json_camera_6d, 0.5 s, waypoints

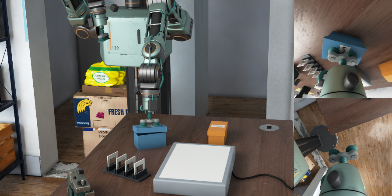R -172 -232 1972, 18 95 24, -33 29 -90, 40. L 10 101 1755, 0 99 12, 96 -3 28, 0. Camera 1386, -3 -96 -28
{"right": {"position": [-0.172, -0.232, 1.972], "rotation": [0.926, -0.087, -0.368, -0.330, 0.288, -0.899], "gripper": 0.040}, "left": {"position": [0.010, 0.101, 1.755], "rotation": [-0.279, -0.111, 0.954, 0.960, -0.033, 0.277], "gripper": 0.000}}

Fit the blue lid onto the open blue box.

{"right": {"position": [-0.172, -0.232, 1.972], "rotation": [0.926, -0.087, -0.368, -0.330, 0.288, -0.899], "gripper": 0.040}, "left": {"position": [0.009, 0.114, 1.756], "rotation": [-0.280, -0.191, 0.941, 0.960, -0.079, 0.270], "gripper": 0.000}}
